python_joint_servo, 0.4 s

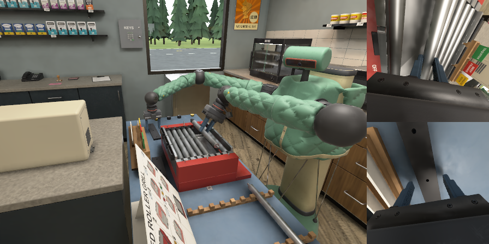R joints 103 47 -108 85 -81 81 -58, 891 -351 33, 0 1 -100, -100 -7 0, 70. L joints 112 38 -99 126 73 -84 1, 687 59 175, 54 3 -84, 84 3 54, 24. Torso joints 487. Base. Camera 1038 898 613, -26 -88 -40, -96 28 0
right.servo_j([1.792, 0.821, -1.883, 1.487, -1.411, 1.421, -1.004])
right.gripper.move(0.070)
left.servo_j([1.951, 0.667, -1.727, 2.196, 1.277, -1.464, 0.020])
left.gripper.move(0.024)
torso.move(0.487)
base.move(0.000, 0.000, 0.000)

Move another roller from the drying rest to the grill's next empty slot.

left.servo_j([1.913, 0.669, -1.739, 2.211, 1.225, -1.427, 0.009])
left.gripper.move(0.000)
